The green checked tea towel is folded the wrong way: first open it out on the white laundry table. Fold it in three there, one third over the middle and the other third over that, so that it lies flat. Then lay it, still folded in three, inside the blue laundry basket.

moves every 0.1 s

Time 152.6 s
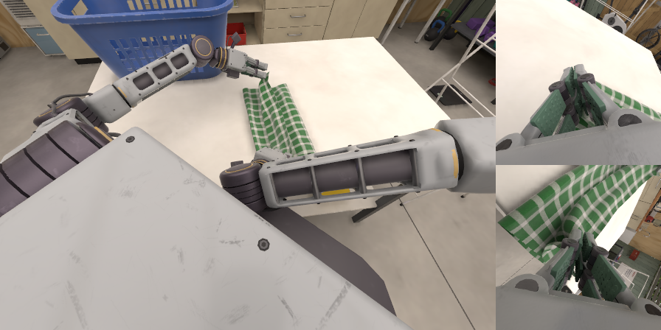C558 R522611325541559569524419554003e591540275 L510609420587542525547441435002e395587328

R489515496501500497500 L490514497
R489515497500500497500 L491514497499501502500
R490515497500500497500 L491513497
R491514497500500497500 L491513497500500501500
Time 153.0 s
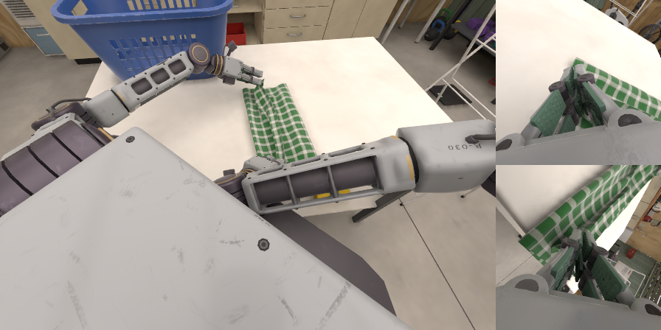C558 R517619324545556570520418553003e583543278 L506616420587544524548441435002e394589326

R492512497501500498500 L492512497500500501500
R495507498 L496507498500500501500
L499500499
hold
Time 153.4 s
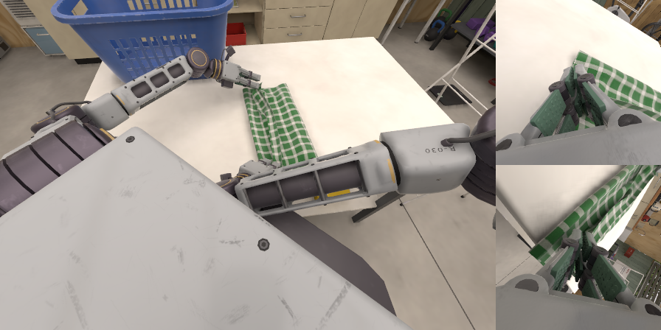C558 R516622324546555570519417553003e579546280 L504619419586545524549442435002e394590325

hold
hold
hold
R494500497499500501500 L494498497
R489501495499500502508 L488498496
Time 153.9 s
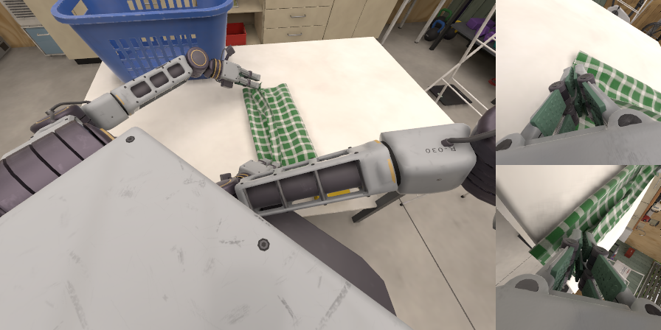C558 R515622324545556570519418553003e578546280 L503619419586545525549442435002e393590324

R488500494 L488498496
R492499496500500501524 L492498497
L496498498
R500499498 Le499498501
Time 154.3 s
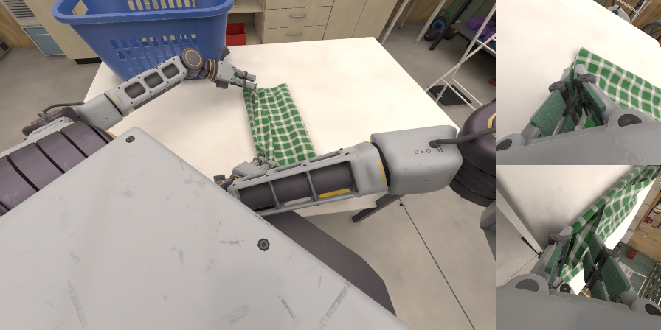C558 R511623323544557569521418554027e577547280 L500619419586545525549442435002e391589323

hold
hold
hold
hold
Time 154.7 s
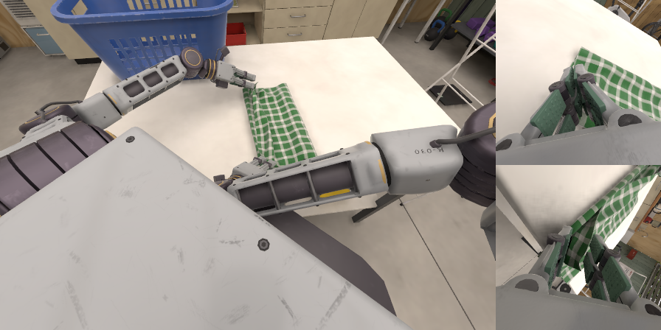C558 R511623322544557569521418554030e576547280 L500619419586545525549442435002e391588323

hold
hold
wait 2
R498497498500500506500 L498499498500499502500
R495496497499500512500 L495500498499499504500
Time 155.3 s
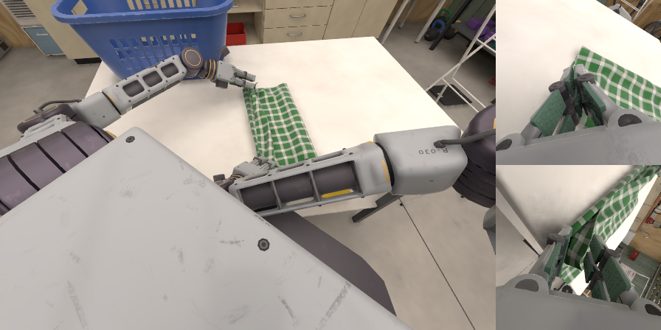C558 R511622322543558569523419554030e578547280 L499619419585546525550442435002e390587323

R494494495498500517500 L492500498499500505500
R492494494498500519500 L490501499499500506525
R491494494498500519500 L492498499
R490494494498500518500 L494494498500500502525
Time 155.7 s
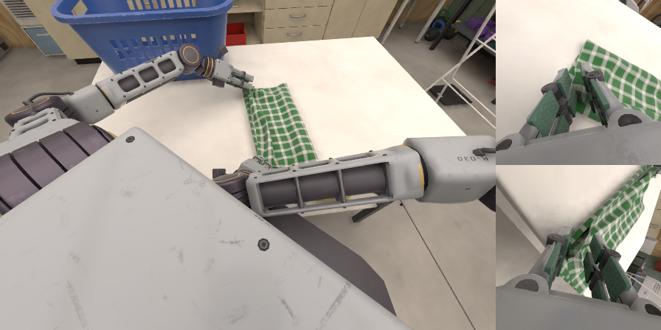C558 R507620320524570567545431557030e588550277 L496619419582552525554445436028e388583324

R491492494497500519500 L491491496500500503500
R491490494497500521500 L486488496499500506500
R493488494497500522500 L484486495499500508500
R497484494498500523500 L485483493499500510500
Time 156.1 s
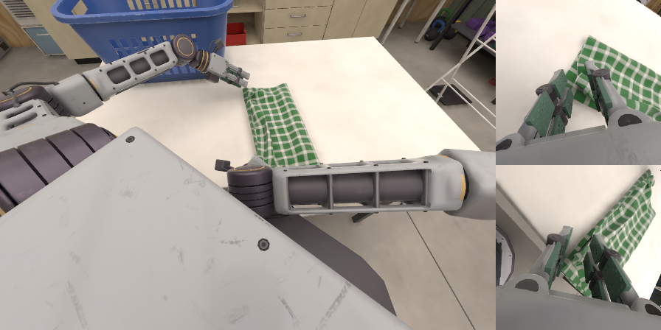C558 R503616318502577563563450560030e599555271 L490615417577559524559449437030e385576323

R504478496497500523500 L491477490498500515500
R512474497497500522500 L497471487497500520500
R520473500498500520500e543498462 L503469486497501521500
R524475501498500518500e540496460 L505472487497501519500
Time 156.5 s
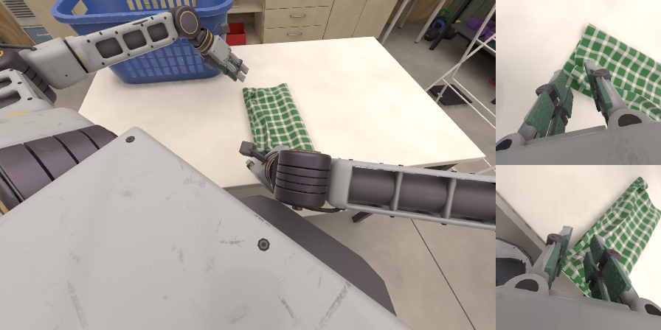C558 R509606318478577560575474561030e616558258 L489605413559578521570464439030e384560328

R529480504498500516500e535500458 L509478490498500515500
R537487507498500513500 L514486493498500511500
R543493508499500510500 L517493495499500508500
R546495510499500508500 L519495497499500506500
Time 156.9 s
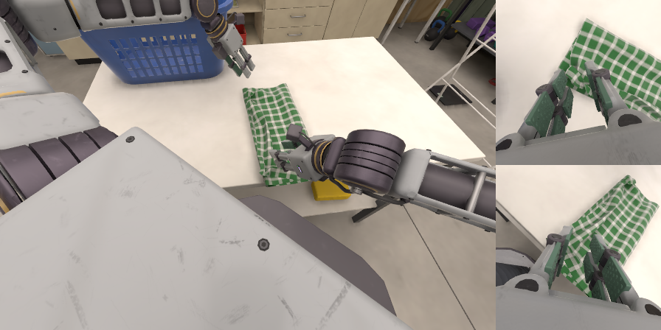C558 R524602321464573558578489562030e630559239 L495600411546587519575473440030e391536335

R545496510499500507500 L520496497499500505500
R545495510499500507500 L520496498500500504500
R540496508499500507500 L517496498500500503500
R531497506499500505500e507498479 L513497498500500503500
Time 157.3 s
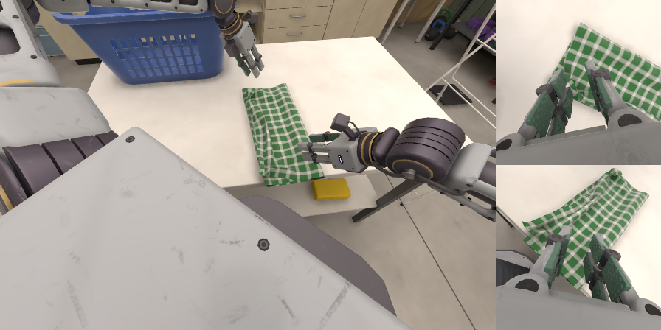C558 R541600326457570557579498562030e637559223 L503599411541589518577477440030e401524340

R518498504500500503500e504498488 L508497499
R507498501 L503498499
hold
hold
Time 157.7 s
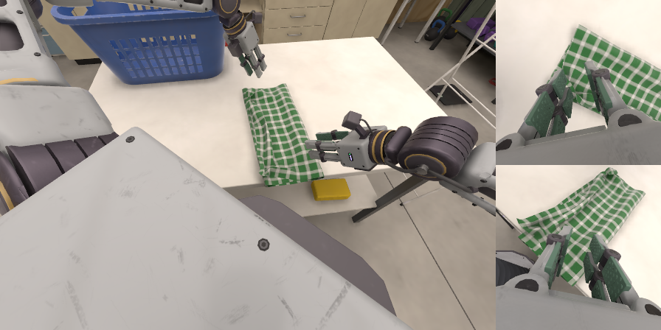C558 R544600327456570557579500562030e638558220 L505600411540590518577478440030e404522341

hold
R501499499
R500500499499500499500 L501499498499500501497
R495503500494500496500 L503502498497498503497
